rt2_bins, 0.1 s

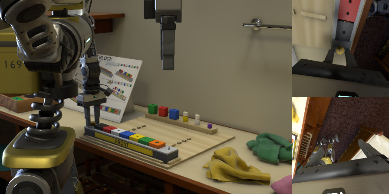R 313 -345 1229, 0 0 -100, 0 -100 0, 110. L 58 463 846, 0 0 -100, -72 -69 0, 32. Base. Camera 273 -1180 1361, 0 97 -24, 100 0 0

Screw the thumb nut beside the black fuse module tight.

0 128 128 128 128 128 128 0 128 127 128 128 128 168 180 128 128 128
